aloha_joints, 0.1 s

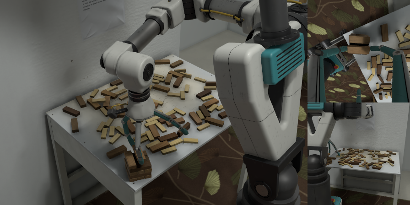R joints 103 10 -101 111 -97 84 -22, 380 78 87, -3 -6 -100, 56 -83 3, 139, tips 0 -45 199, 39 22 198, -119 69 177. Torso joints 141. Base. Camera -222 681 881, 55 -59 -59, -73 -69 1
[1.791, 0.180, -1.767, 1.940, -1.686, 1.458, -0.392, 0.79, 0.000, -0.045, 0.199, 0.039, 0.022, 0.198, -0.119, 0.069, 0.177, 0.141, 0.000, 0.000, 0.000]

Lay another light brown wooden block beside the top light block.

[1.785, 0.175, -1.793, 1.926, -1.700, 1.434, -0.396, 0.71, 0.000, -0.042, 0.199, 0.036, 0.018, 0.197, -0.119, 0.069, 0.177, 0.141, 0.000, 0.000, 0.000]
